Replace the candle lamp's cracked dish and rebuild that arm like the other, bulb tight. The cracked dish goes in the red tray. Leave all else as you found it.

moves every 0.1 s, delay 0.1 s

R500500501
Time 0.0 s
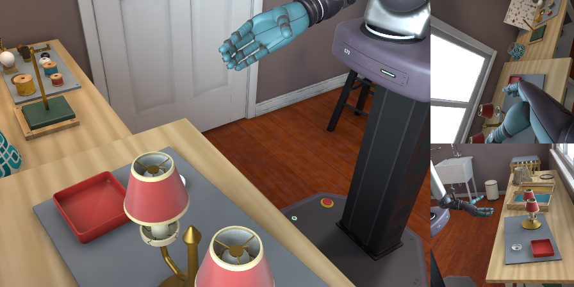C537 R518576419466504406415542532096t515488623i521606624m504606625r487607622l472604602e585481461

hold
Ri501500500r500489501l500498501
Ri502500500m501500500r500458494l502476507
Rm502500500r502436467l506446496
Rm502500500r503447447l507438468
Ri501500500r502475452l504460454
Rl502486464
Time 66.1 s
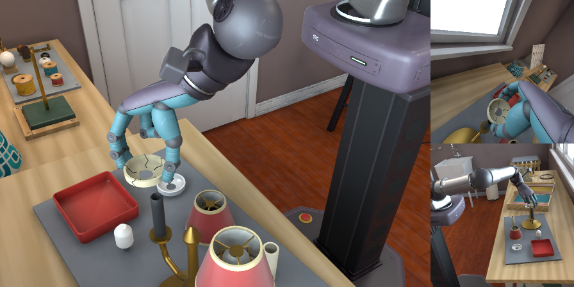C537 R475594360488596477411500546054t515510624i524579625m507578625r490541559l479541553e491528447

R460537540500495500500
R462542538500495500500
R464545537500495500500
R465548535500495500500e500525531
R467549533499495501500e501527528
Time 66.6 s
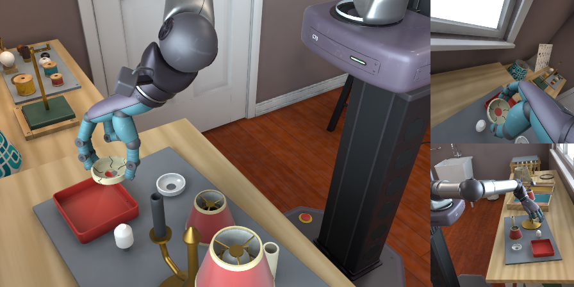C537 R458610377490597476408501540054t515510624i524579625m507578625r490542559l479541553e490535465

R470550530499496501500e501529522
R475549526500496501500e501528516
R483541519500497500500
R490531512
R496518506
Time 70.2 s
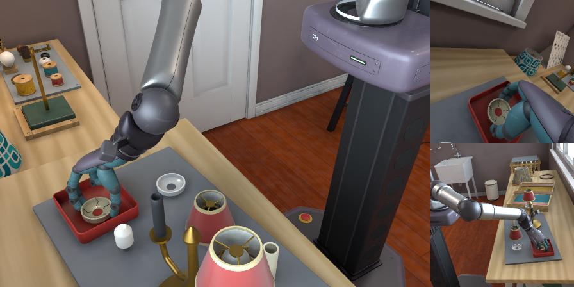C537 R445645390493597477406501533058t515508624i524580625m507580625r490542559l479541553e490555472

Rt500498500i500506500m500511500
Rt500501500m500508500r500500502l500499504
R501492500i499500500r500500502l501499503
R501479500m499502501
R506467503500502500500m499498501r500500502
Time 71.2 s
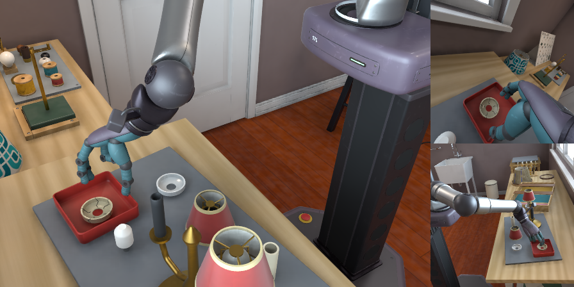C537 R453633394490597478411501545070t514504624i523589625m506590625r490541565l478539560e491547476

R553508529501523500500e499514500
R552513528501522500500e499518499
R545515524501518500500e500521497
R534516517501513500500
R520512510500508500500
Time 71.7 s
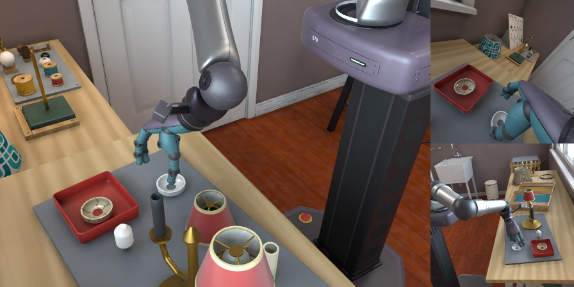C537 R474635406483597482429500571070t514504624i523589625m506589625r490540566l478539560e491552477

R510509505
R504503502500501500500
hold
hold
hold
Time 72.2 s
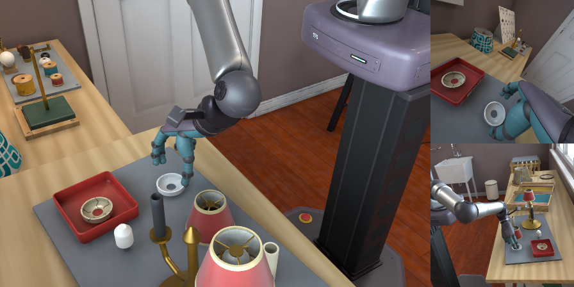C537 R479639409482597484434500575070t514504624i523589625m506589625r490540566l478539560e491555477

R499509500t501496500i500504500m500504500
R498518500
R499522499
R500518499
R500511500
hold
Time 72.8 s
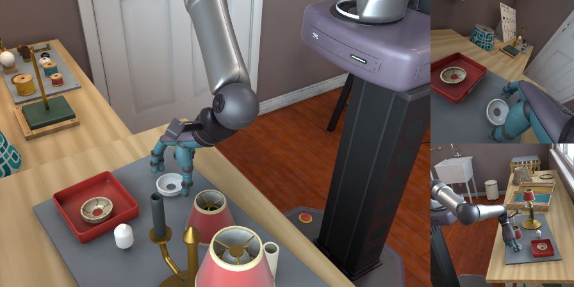C537 R479645409482597484434500575077t515501624i524593625m506593625r490540566l478539560e491558475

hold
hold
Rt500505500i500494500m500495500
hold
Ri500494500m500495500
Rt500504500i500494500m500495500
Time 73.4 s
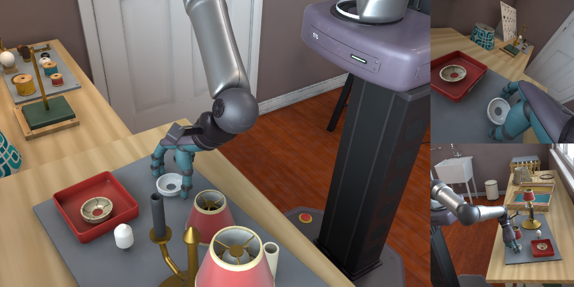C537 R479646409482597484434500575070t515504624i523588625m506590625r490540566l478539560e491559475

Rt500504500i500494500m500495500
Rt500504500i500494500m500495500
Rt500504500i500495500m500495500
Rt500504500i500495500m500495500
Rt500504500i500499500m500495500
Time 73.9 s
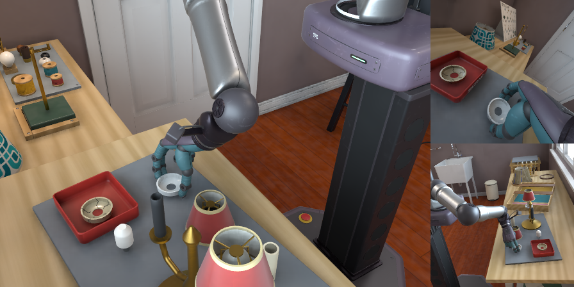C537 R479646409482597484434500575058t515509624i523580625m506583625r490540566l478539560e491559475

Rt500499500m500495500
Rt499500500m500501500
Rt500505500i500497500m500499500l500500499
R501497500t500509500m500499500r500500497l501500497
R501486498500499500500i500497500m500497500e500496501
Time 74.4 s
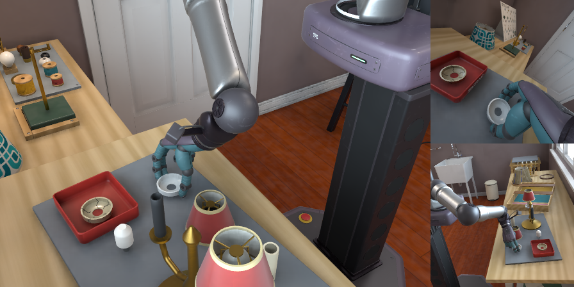C537 R479646409482597484434500575055t515509625i524579625m506580625r490540566l478539559e491559475

R501472495500498500500i500496500r500500497e499487503
R501459486500496500500m500496499r500500497l501500497e498481497
R501451477500495500500i499495500e496474491
R502449468500493500500r500500497
R502450464500492500500r500501498l500501498
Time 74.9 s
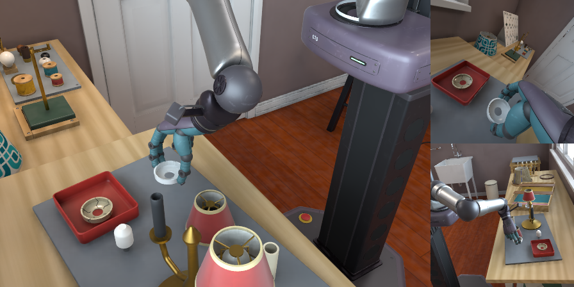C537 R479632403483597483431500572054t515510625i524579626m506579625r490540561l479539555e490553474

R502452461500491500500e497467473
R502453460500491500500e499462469
R502455458500491500500r500501499l500501499
R502456456500491500500
R502458455500490500500
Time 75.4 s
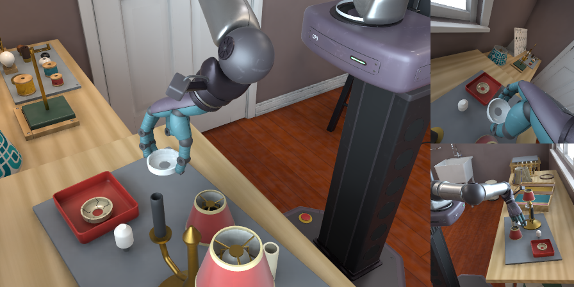C537 R479612386485597481422500563054t515510625i523579626m506579625r490541559l479541553e489539463

R502459454499490500500
R502462452499491500500e503487469
R502467451499492500500
R503479454500493501500
R502491461500495501500
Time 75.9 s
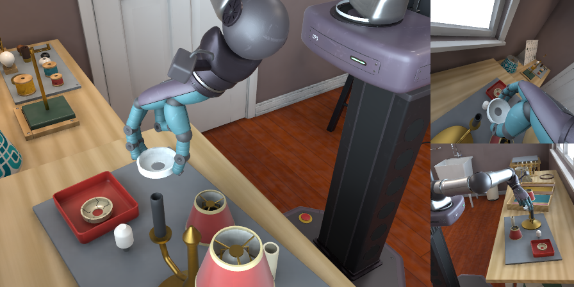C537 R480596365488597479414500552054t515510625i523579626m506579625r490542559l479541553e490531449

R502505474500496501500
R501512486
R501512496
R500506500499499500500
hold
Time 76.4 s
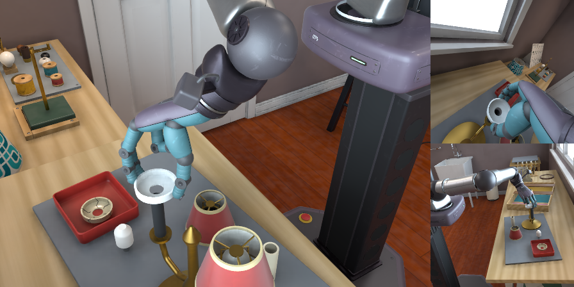C537 R481598355488597479412499548054t515510625i523579626m506579625r490542559l479541553e491532439

hold
hold
R501499501
hold
hold
R501499502
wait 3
R500503502
R500508502499500501500t502507499
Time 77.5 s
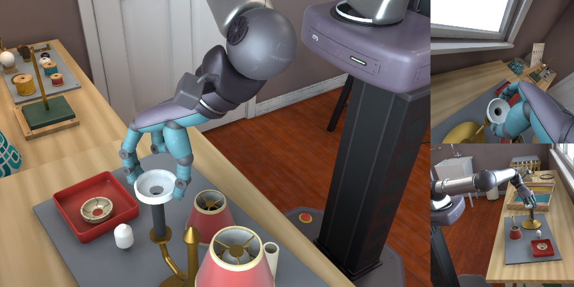C537 R481598356488597478412500547054t515510625i523579626m506579625r490542559l479541553e491532440

R500512502
R500515502e498512499
R500523502
R500531501t499507500
R501537501
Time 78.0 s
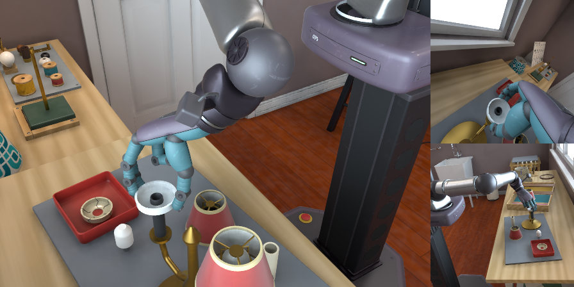C537 R480605356488597478412499547054t516510624i523579626m506579625r490542559l479541553e491535440

R501538501
R501531501e499519495
R500522501
R500512501
hold
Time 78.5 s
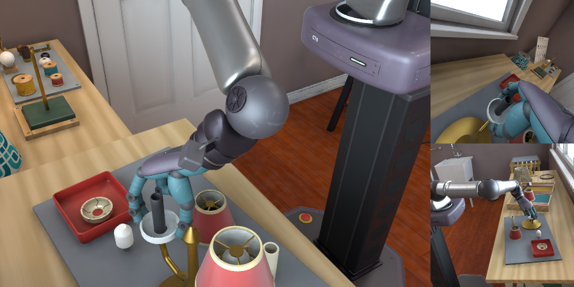C537 R480619356488597478412499547054t515510624i523579626m506579625r490542559l479541553e490543438

hold
hold
Rt501505500i500497500m500498500
R501499502t500502500i500499500m500499500
Rt500499500i500501500m500501500
Rt500497500i500503500m500503500
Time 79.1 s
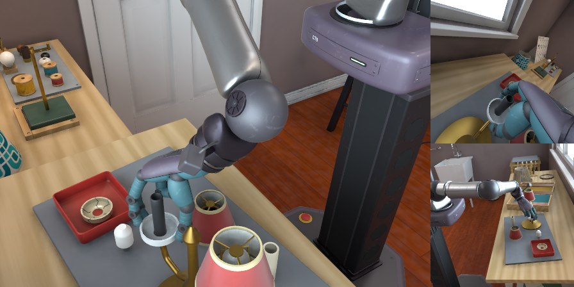C537 R480620356488597478412500547054t515510624i524579626m506579625r490542559l479541553e490544437

Rt500495500i500505500m500505500
Rt500490500i500512500m500512500r500499503l500499502
Rt500494500r500498503l500500503
Rr500498504l500499503
R501497501r500499503
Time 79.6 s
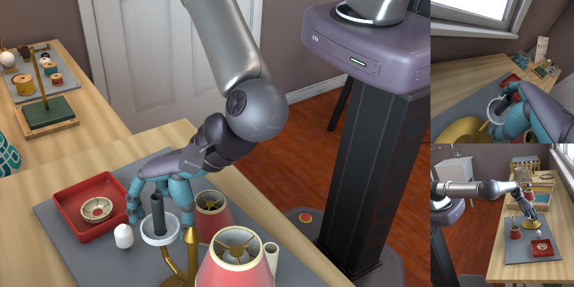C537 R480620356488597478412500547074t515501625i524590626m506590625r490541561l478540554e490544438

R501485501l500500502
R501470501499500500500r500500502l500500502
R505454502496498502500r500500502e500478513
R512447505494496503500t500501500l500500502e500474520
R527451509491494505500e501476520
